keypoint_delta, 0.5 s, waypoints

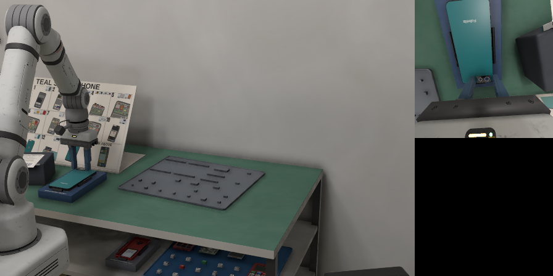R -410 689 1813, 0 100 0, -93 0 37, 40. Base. Camera 1539, 0 31 95, 100 1 0

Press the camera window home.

R500497500495500502505501498 B499500500
